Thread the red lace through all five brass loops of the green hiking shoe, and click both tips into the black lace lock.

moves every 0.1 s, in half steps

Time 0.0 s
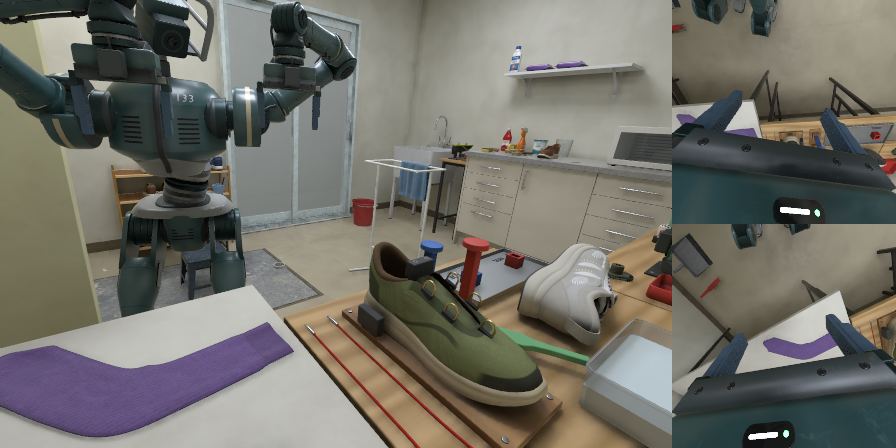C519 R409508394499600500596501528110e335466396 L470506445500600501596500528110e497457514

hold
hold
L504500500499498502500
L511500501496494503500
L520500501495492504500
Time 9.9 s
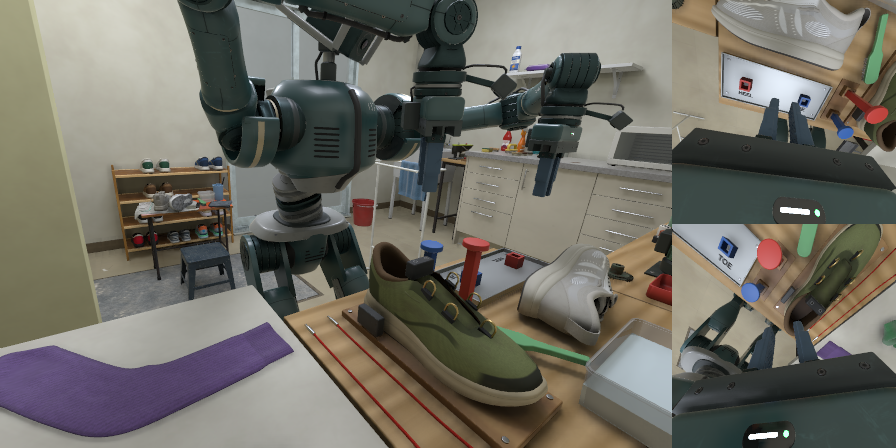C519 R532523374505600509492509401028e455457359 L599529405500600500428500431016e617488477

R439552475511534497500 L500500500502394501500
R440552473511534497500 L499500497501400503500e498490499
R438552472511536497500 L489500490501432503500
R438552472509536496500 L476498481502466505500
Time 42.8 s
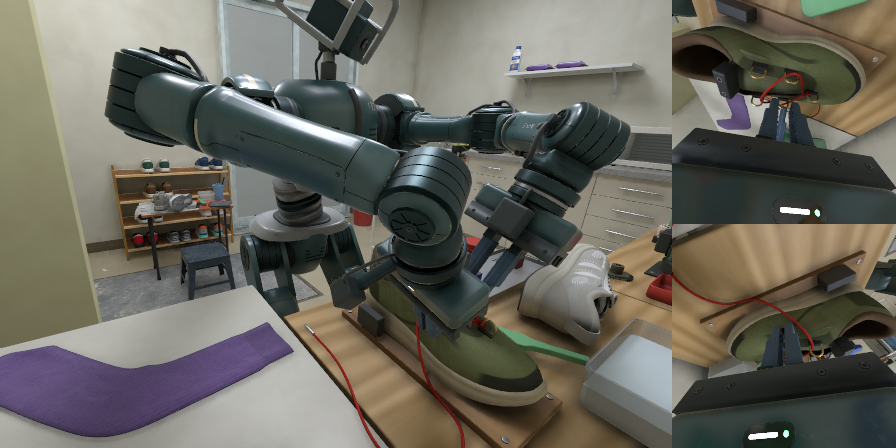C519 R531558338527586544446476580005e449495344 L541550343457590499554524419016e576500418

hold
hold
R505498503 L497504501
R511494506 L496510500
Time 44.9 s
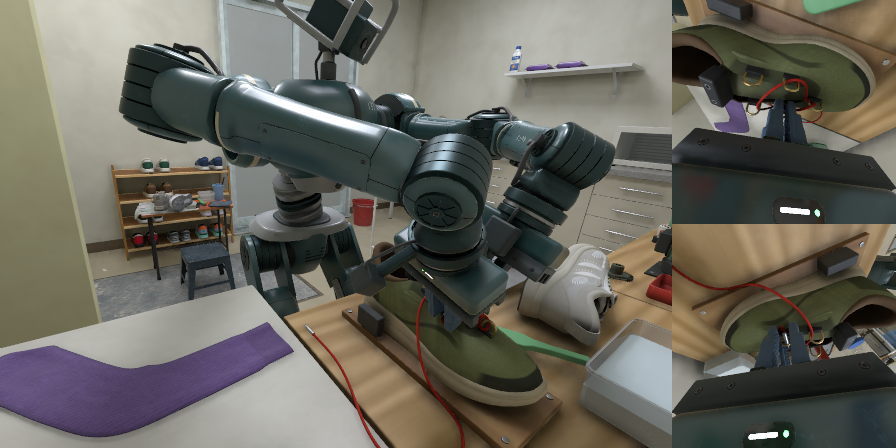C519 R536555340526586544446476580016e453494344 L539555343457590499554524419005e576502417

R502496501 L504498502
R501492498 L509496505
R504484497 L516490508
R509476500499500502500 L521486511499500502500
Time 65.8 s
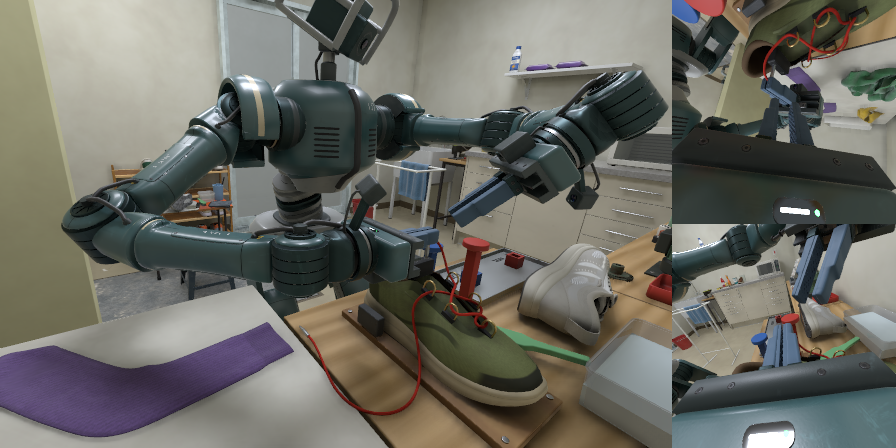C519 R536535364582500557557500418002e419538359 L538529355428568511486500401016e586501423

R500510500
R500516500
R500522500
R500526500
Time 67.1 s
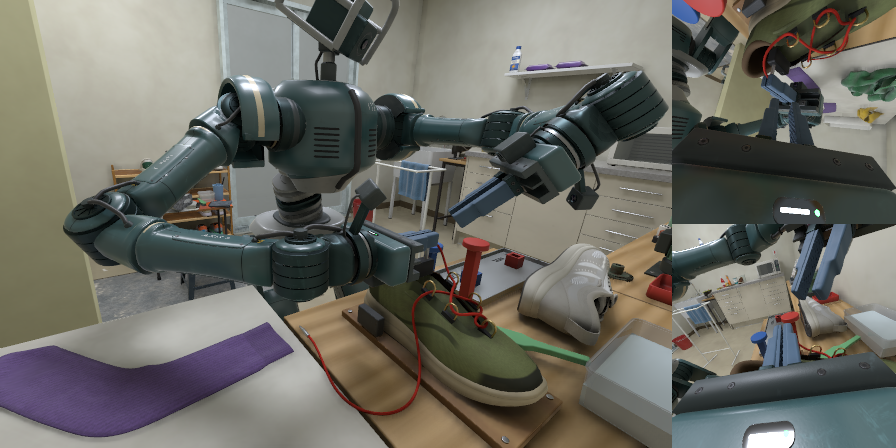C519 R536536364582500557557500418002e419539359 L538529355428568511486500401016e586502423

hold
hold
R500502500500500500517
R498504499
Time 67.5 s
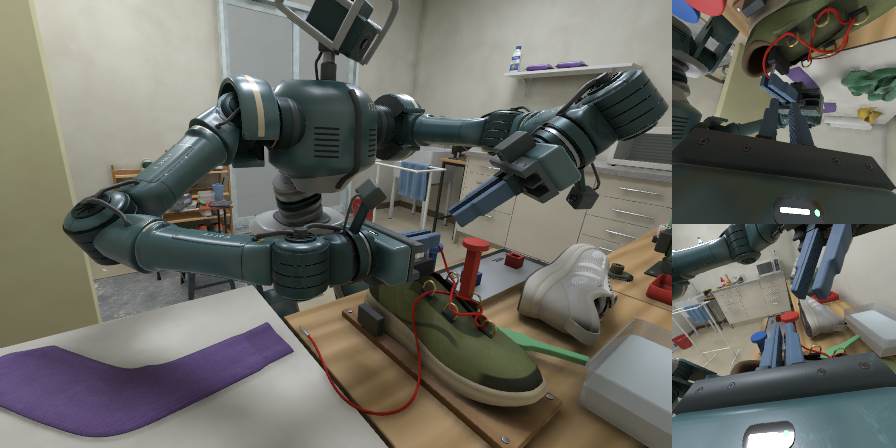C519 R536536364582500557557500418012e419539359 L538528355428568511486500401016e586501423

R493502496
R487498491
R476494485501502503500e478480500
R468492479502504505510
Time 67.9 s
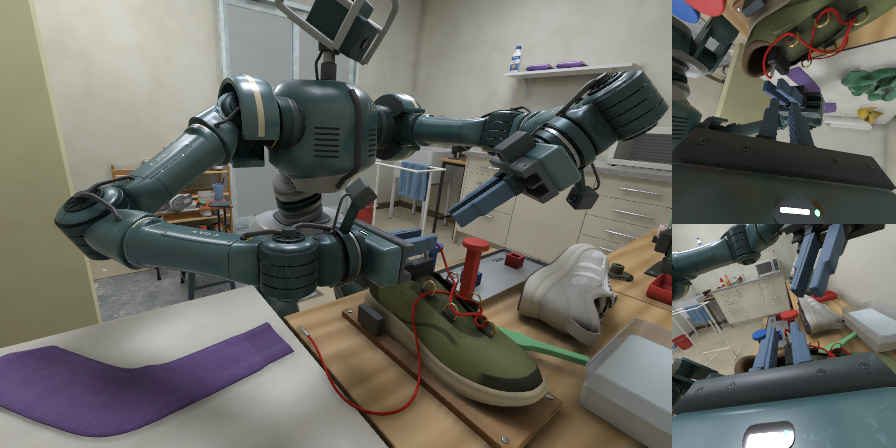C519 R532536361583501556556501417023e417537359 L538529355427568511486500401016e586501423

R466494482502510513500
R469496486503516520500
R472498492505520525500
R476500494506520528500
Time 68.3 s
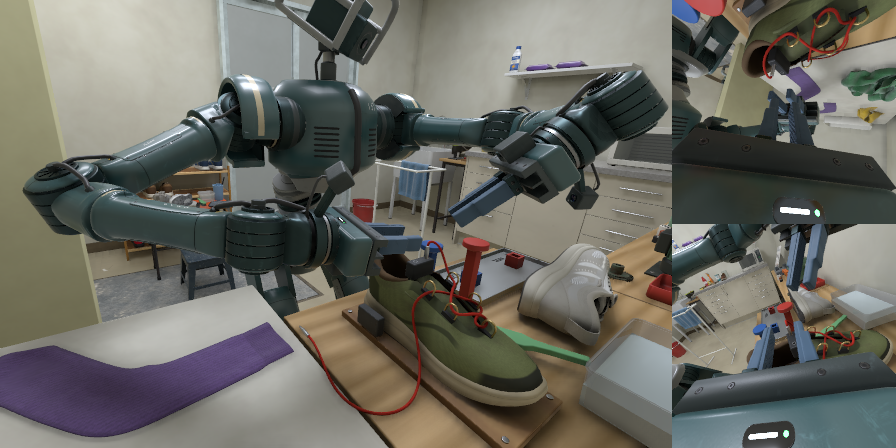C519 R526535359588511547546510412029e408528360 L538529355427568511486500401016e586501423

R476502494507520531500
R474502493507522531500
R473502495506522528500
R474502498506522528500
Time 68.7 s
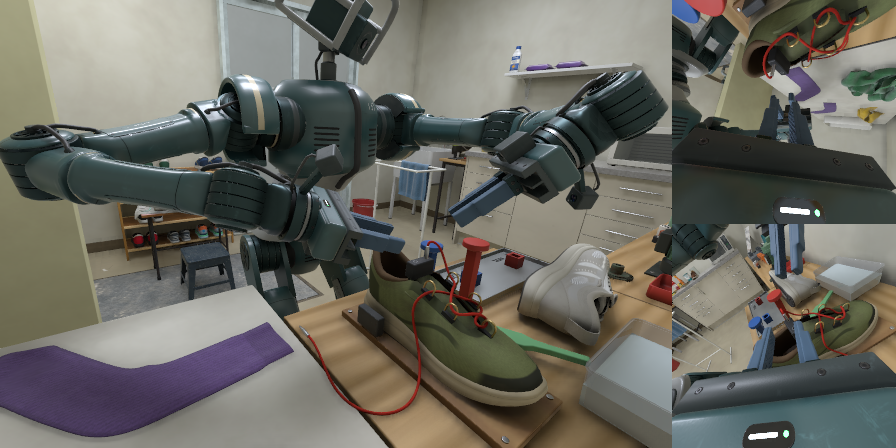C519 R520536358590531532526524406029e400517362 L538529355427568511486500401016e586501423

R473502495507522531500
R473502495507522531500
R472502497508522529500
R472502497508522529500
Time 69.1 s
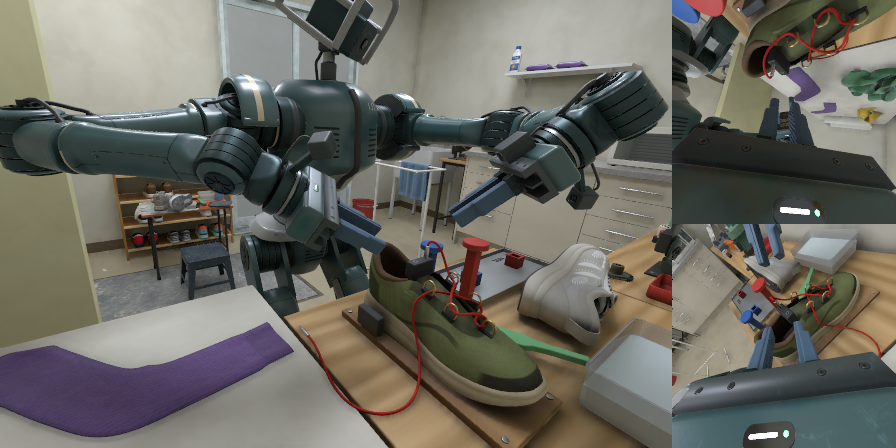C519 R514536357585549520504531405029e395510365 L538529355427568511486500401016e586501423

R472500497507522531500
R472502497507522531500
R472508497508522529500
R474514498508522529500
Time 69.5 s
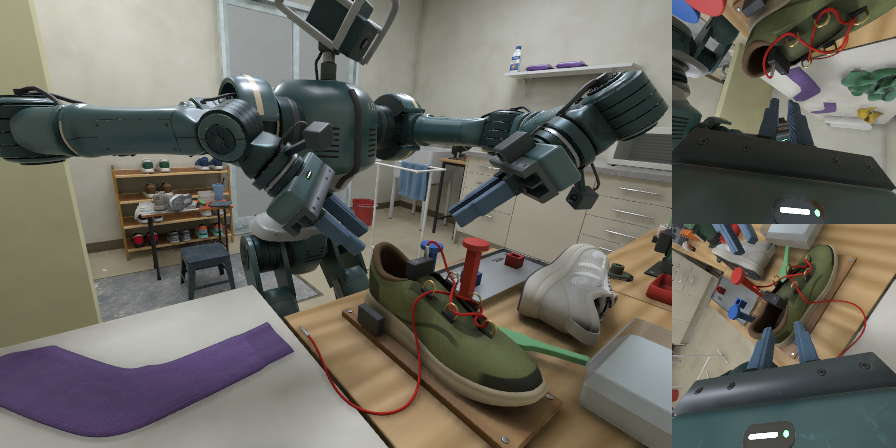C519 R508538357575566509481534408029e393507366 L538529355428568511486500401016e586501423

R476522499507522531500
R479530498507522531500
R480534499508522529500
R481534501508522529500
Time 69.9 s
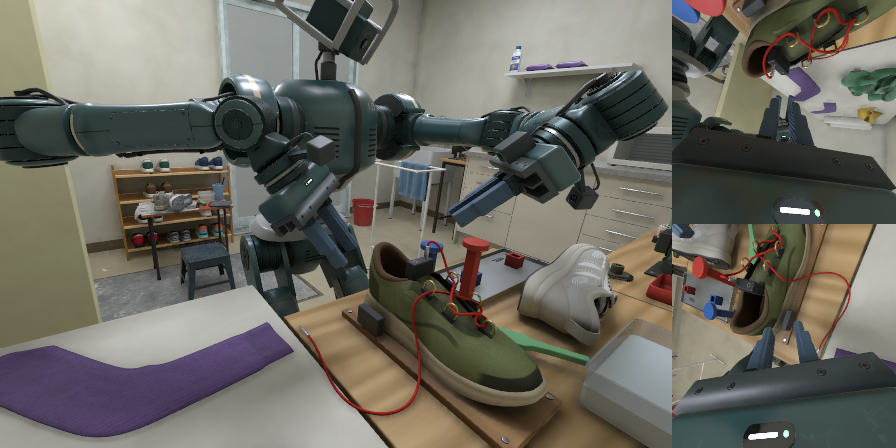C519 R504543356561579503462533413029e396507364 L538529355428568511486500401016e586501423

R479532501507522531500
R479532501505522530500
R479532501505522530500
R478532502507522531500
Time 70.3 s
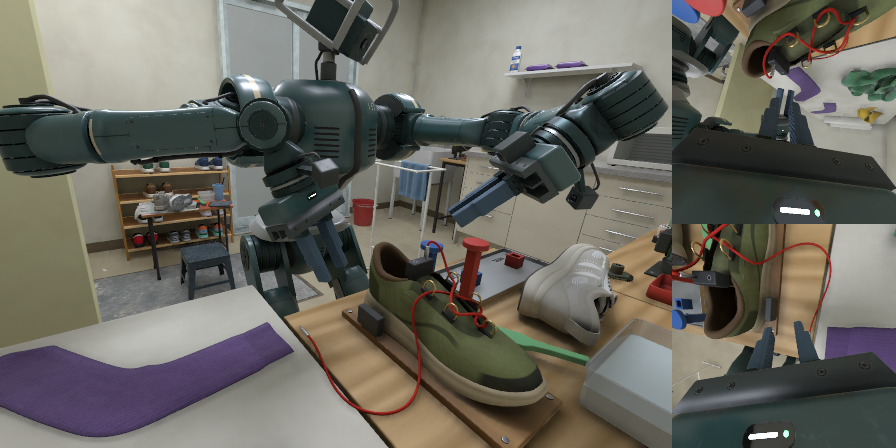C519 R499551356540592498440524424029e401509359 L538529355428568511486500401016e586501423

R478532502507522531500
R478532502508522529500
R478532502506522528500e534506482
R478530504505522530500e533502481
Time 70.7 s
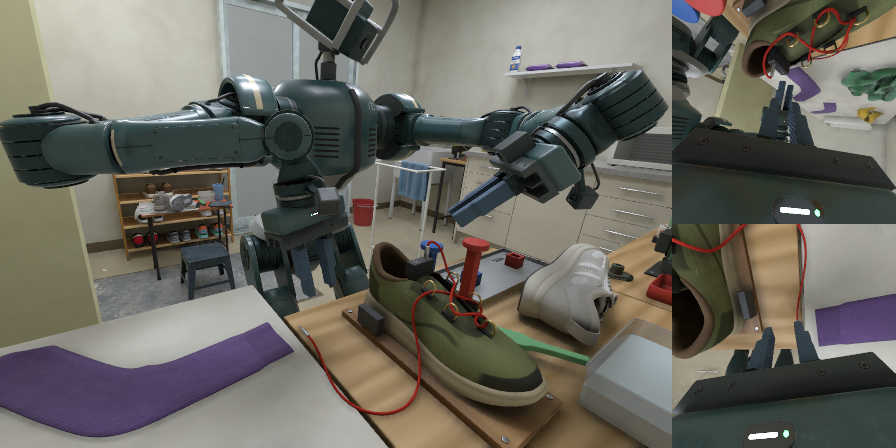C519 R494558357519598497424512436029e408511355 L538529355428568511486500401016e586501423

R479532505506520528500
R480534503507518526500
R486542502505514521500
R490544502502510513500
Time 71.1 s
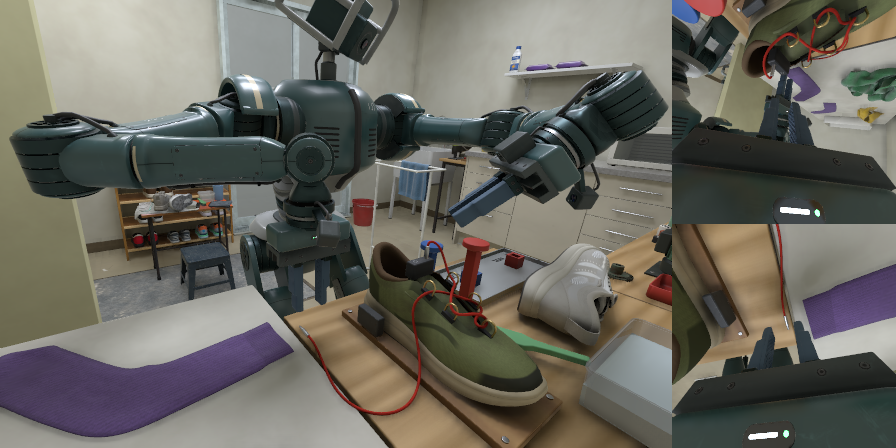C519 R491566357501600500416501447029e415514352 L538529355428568511486500401016e586501423

R495536502
R499524502
R500512500
R500506500
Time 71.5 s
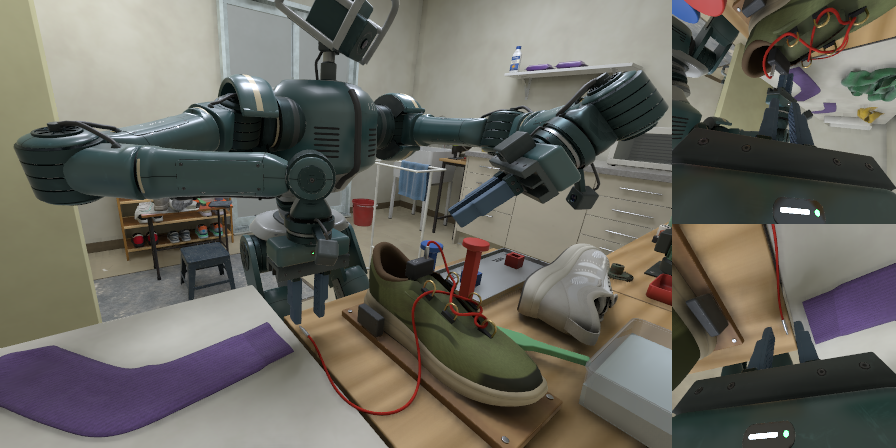C519 R490570357500600500415500448029e415516352 L538529355428568511486500401016e586501423

R500502500
hold
hold
R500508500500498500488
R501518498500496500500
